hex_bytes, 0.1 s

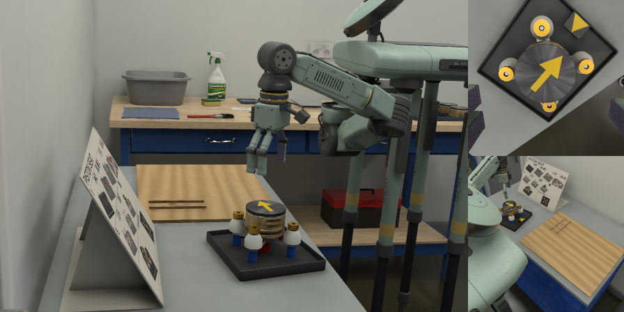R 98 347 1248, 0 100 0, 49 0 87, 114. Base. Camera 1415, 1 25 97, 100 -5 0

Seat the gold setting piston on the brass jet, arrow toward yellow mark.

done
